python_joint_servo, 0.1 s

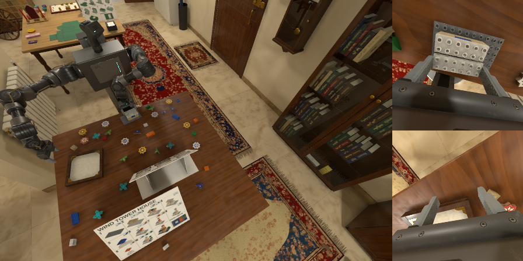R joints 115 56 -130 73 -77 17 35, 523 -598 88, 0 0 -100, -94 35 0, 80. L joints 106 -3 -108 116 -65 5 30, 378 -25 63, 0 0 -100, 4 -100 0, 95. Torso joints 616. Base. Camera 1423 -102 1156, -44 34 -83, 56 83 5
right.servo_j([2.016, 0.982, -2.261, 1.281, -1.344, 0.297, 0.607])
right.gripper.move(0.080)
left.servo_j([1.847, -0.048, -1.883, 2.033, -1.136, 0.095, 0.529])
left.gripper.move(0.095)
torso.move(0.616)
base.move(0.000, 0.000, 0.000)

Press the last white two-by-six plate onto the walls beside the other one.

right.servo_j([2.015, 0.981, -2.262, 1.280, -1.344, 0.298, 0.607])
left.servo_j([1.847, -0.047, -1.883, 2.031, -1.136, 0.096, 0.527])
left.gripper.move(0.085)
